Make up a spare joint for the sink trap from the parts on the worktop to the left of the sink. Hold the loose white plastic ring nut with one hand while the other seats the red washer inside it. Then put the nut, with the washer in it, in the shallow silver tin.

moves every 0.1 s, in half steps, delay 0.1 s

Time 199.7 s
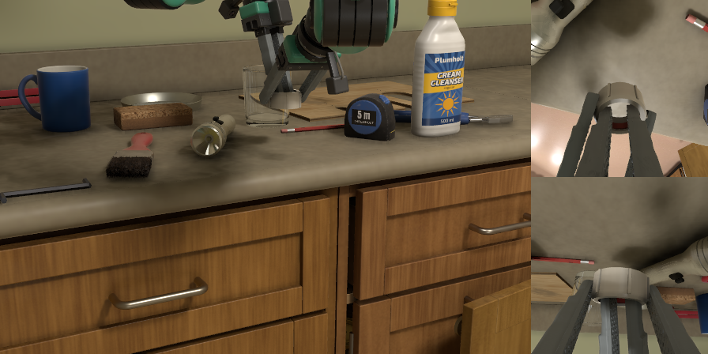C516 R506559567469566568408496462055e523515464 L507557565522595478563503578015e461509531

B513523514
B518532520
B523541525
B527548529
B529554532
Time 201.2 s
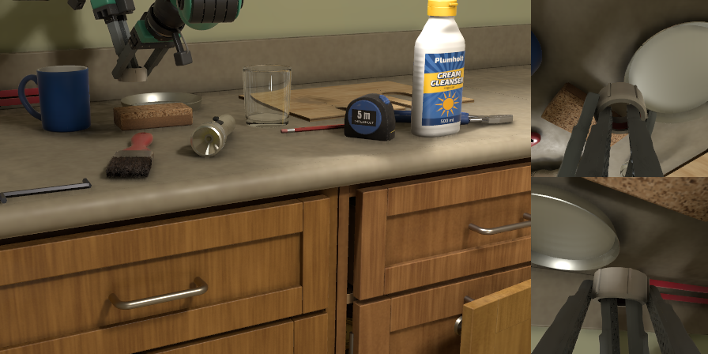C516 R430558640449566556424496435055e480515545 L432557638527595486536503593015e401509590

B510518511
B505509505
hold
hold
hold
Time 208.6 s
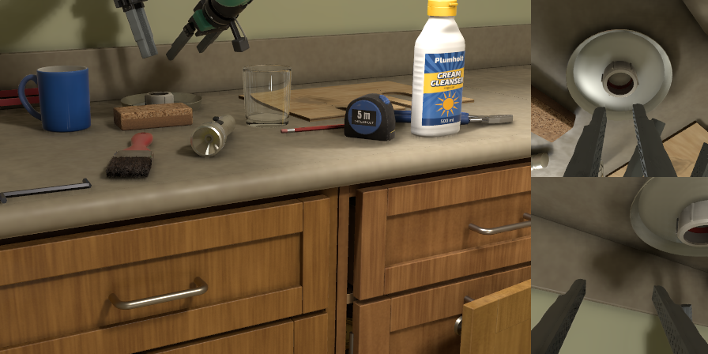C516 R456552674450558564427511433071e483505574 L441552657530595493524500597030e401500607

hold
hold
hold
hold
hold
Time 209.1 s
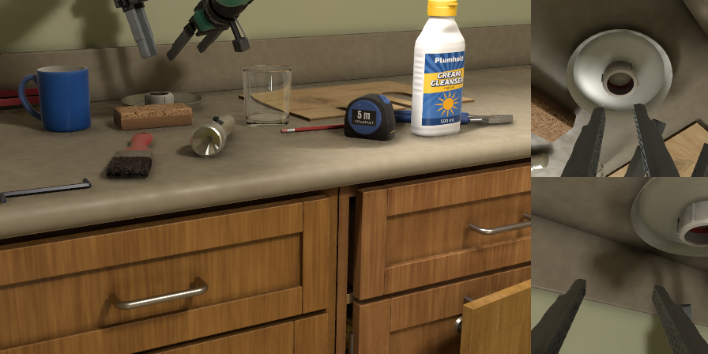C516 R457552674450558564427511433071e484505574 L441552657530595493524500597030e401500607

hold
hold
hold
hold
hold
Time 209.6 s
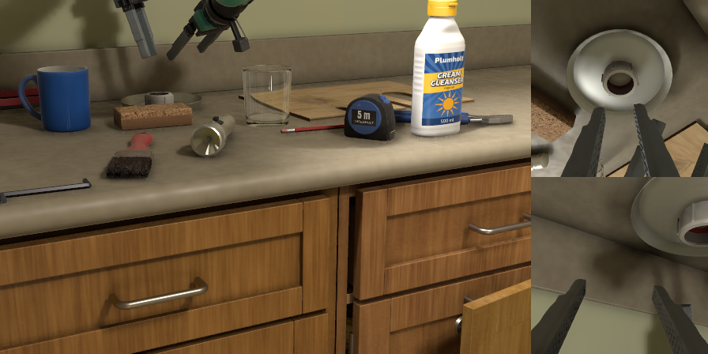C516 R457552674450558564427511433071e484505574 L441552657530595493524500597030e401500607

done
